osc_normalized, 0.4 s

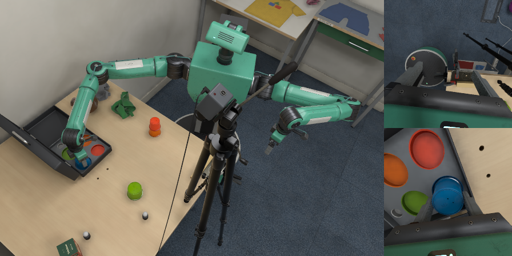R 618 -582 60, -1 0 -100, 61 79 -1, 63. L 408 318 291, -1 0 -100, 89 -46 0, 110. Base. Camera 1243 -15 1418, -58 -4 -81, -22 97 11

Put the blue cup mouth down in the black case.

[-0.003, -0.006, -0.048, 0.000, 0.000, 0.000, -0.11, 0.000, 0.000, 0.000, 0.000, 0.000, 0.000, -1.00, 0.000, 0.000, 0.000]
